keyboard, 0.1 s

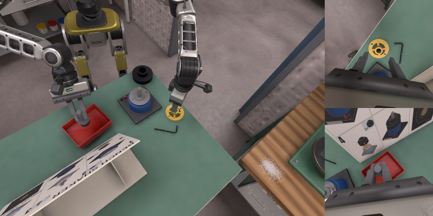R -226 617 297, 20 82 -54, -94 0 -35, 17. L 119 657 390, 1 100 -1, -43 0 -90, 59. Camera 741, 8 87 48, 100 -9 0

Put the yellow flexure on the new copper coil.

R> x17 L> a1 f1
